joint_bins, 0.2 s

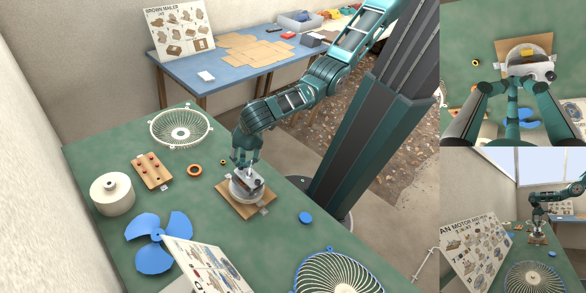R joints -23 36 54 -34 -113 -60, 517 126 903, 1 1 -100, 24 97 1, 0, tips 0 -5 152, 7 4 153, -6 4 152. Torso joints 786. Base. Camera 749 612 1479, -21 -69 -69, -97 25 5

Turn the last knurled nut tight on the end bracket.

128 130 123 128 128 130 20 128 128 128 128 128 128 128 128 128 128 128 128 128
